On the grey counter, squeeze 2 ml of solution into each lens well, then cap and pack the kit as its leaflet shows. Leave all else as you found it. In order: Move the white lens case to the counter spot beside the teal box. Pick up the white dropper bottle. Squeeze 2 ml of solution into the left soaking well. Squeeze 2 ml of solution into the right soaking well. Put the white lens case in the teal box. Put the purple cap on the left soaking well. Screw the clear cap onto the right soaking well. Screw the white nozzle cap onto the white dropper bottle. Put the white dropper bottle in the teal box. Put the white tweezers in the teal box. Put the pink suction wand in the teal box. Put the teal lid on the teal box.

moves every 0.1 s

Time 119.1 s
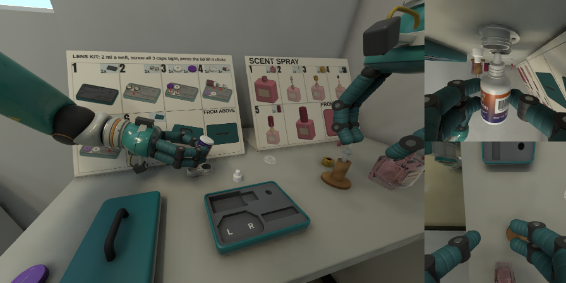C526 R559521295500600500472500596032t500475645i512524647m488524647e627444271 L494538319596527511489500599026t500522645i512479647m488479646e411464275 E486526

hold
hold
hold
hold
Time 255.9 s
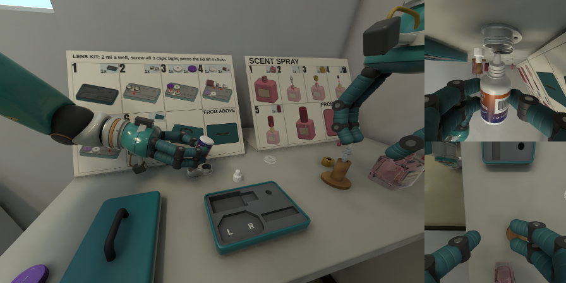C526 R559521295500600500472500596032t500475645i512524647m488524647e627444271 L494538318596527511489500599026t500521645i512479646m488479646e411463275 E486526

hold
hold
hold
hold
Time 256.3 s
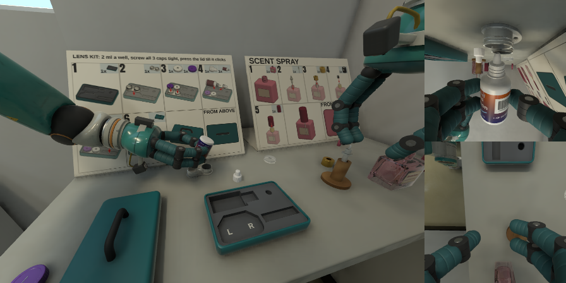C526 R559521295500600500472500596032t500475645i512524647m488524647e627444271 L494538318596527511489500599026t500521645i512479646m488479646e411463275 E486526

hold
hold
hold
hold
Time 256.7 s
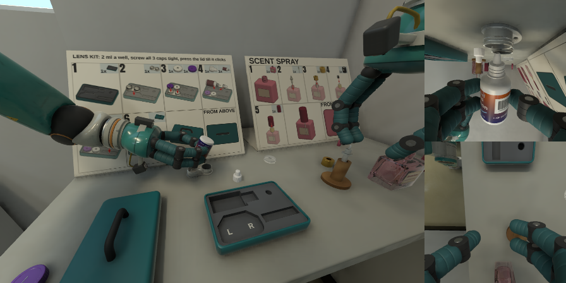C526 R559521295500600500472500596032t500475645i512524647m488524647e627444271 L494538318596527511489500599026t500521645i512479646m488479646e411463275 E486526

hold
hold
hold
hold
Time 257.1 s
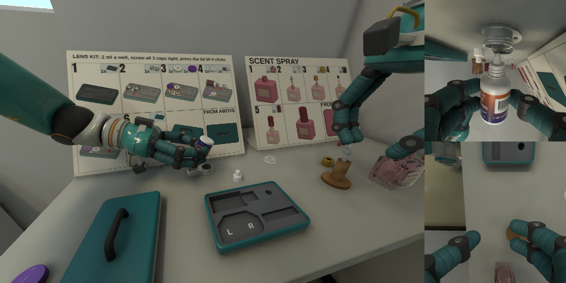C526 R559521295500600500472500596032t500475645i512524647m488524647e627444271 L494538318596527511489500599026t500521645i512479646m488479646e411463275 E486526

hold
hold
hold
hold
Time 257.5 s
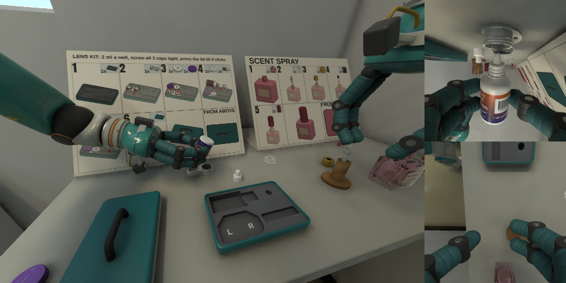C526 R559521295500600500472500596032t500475645i512524647m488524647e627444271 L494538318596527511489500599026t500521645i512479646m488479646e411463275 E486526

Lt500488496i500511497m500510497
hold
hold
hold
